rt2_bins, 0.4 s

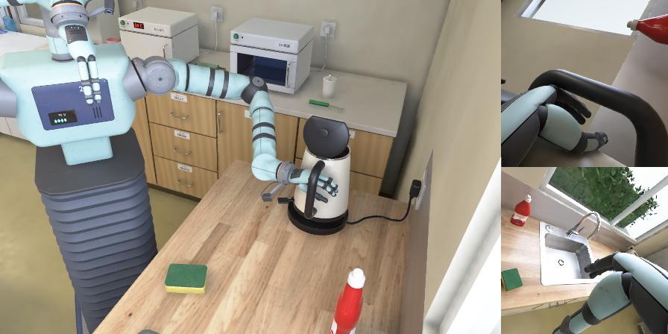R 401 58 480, 0 0 -100, 100 0 0, 81, tips 13 -10 103, 18 89 104, 3 90 105. L 510 573 151, 63 64 -45, -55 -5 -83, 30, tips 19 -18 105, 17 -61 105, 3 -60 105. Camera 1164 61 796, -75 33 -57, 38 92 3

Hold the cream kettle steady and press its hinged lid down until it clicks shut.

0 128 129 128 128 128 128 0 128 128 128 128 128 128 128 128 128 128 128 128 128 128 128 154 124 128 127 128 128 129 128 127 128
